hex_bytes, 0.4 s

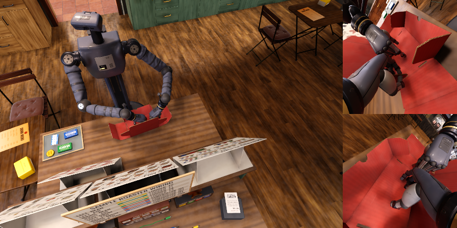R -258 1362 848, -6 100 -3, 92 7 40, 50, tips 15 2 124, 14 92 125, 6 43 74, -10 41 66, -21 39 59. L -140 1344 864, 9 98 -18, 92 -1 39, 0, tips 16 -34 107, 20 -47 105, 6 -46 68, -10 -44 57, -21 -39 54. Base. Camera 1382, -1 82 57, 100 1 0

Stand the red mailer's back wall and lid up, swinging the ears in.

80080080080080080081480080080080080080080080080080080080080080080085C7EF87A80C60A7F6FFF8008008008008008008007F77EF8018047F17F67E87D9800800800
